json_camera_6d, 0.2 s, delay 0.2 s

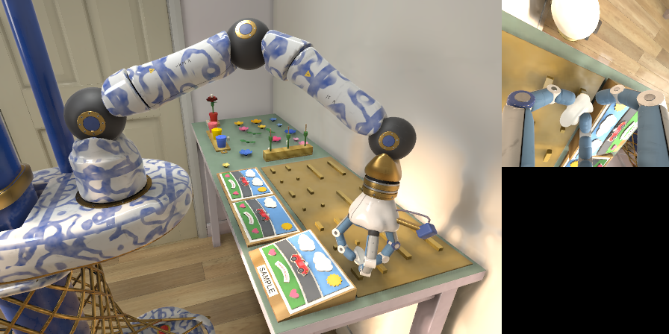R 215 191 591, -10 96 28, -96 -3 -27, 31, tips 0 -24 132, 21 12 132, -20 11 132. Base. Camera 470, -3 -90 -44
{"arm": {"position": [0.215, 0.191, 0.591], "rotation": [0.246, 0.294, -0.924, -0.964, -0.028, -0.265], "gripper": 0.031, "thumb": [0.000, -0.024, 0.132], "index": [0.021, 0.012, 0.132], "middle": [-0.020, 0.011, 0.132]}, "base": [0.000, 0.000, 0.000]}

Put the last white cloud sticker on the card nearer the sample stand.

{"arm": {"position": [0.200, 0.164, 0.601], "rotation": [0.299, 0.287, -0.910, -0.950, -0.005, -0.313], "gripper": 0.031, "thumb": [0.000, -0.024, 0.132], "index": [0.022, 0.012, 0.132], "middle": [-0.019, 0.011, 0.132]}, "base": [0.000, 0.000, 0.000]}
